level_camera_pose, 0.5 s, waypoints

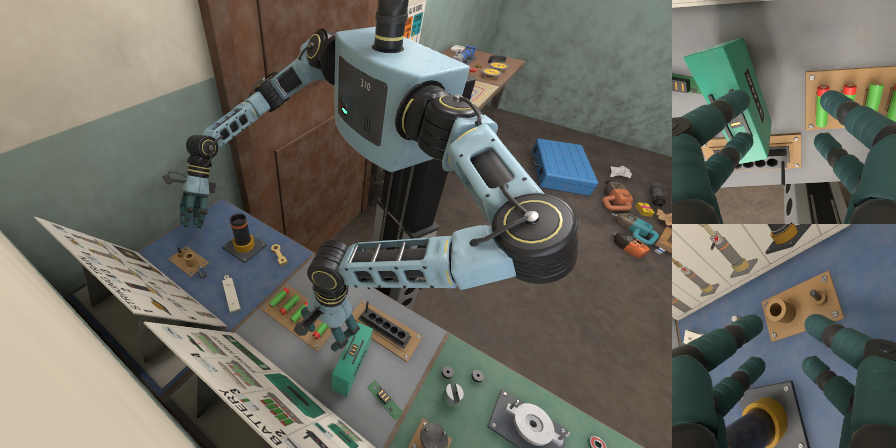R -413 698 734, -17 78 -61, -55 44 71, 29, tips 19 -22 131, 19 23 131, -19 22 131, -19 -23 131. L -1 674 374, -1 100 1, -76 -1 65, 49, tips 19 33 131, 19 -32 131, -19 -33 131, -19 33 131. Base. Camera 1675, 1 69 72, 100 -2 0
R397674434483578439445544571029t500500500i500500500m500500500r500500500 L500668343499600501424499565049t500500500i500500500m500500500r500500500 B500500500

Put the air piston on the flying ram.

R386677424479565427407510535027t500501500 L529673325500600500406500533047t500498500i500501500m500502500r500498500
